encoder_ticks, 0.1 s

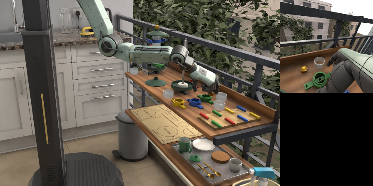R joints 32 19 74 26 -57 1, 680 -235 63, 23 39 -89, 86 -51 0, 56, tips 20 5 148, 20 107 150, 8 52 89, -13 49 80. Torso joints 711. Base. Camera 78 -1511 570, 19 91 -36, 98 -20 1
2417,2268,2895,2348,1397,2056,56,20,5,148,20,107,150,8,52,89,-13,49,80,711,0,0,2048

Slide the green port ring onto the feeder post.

2422,2272,2883,2356,1407,2045,47,19,10,149,19,101,150,8,52,89,-13,49,80,711,0,0,2048
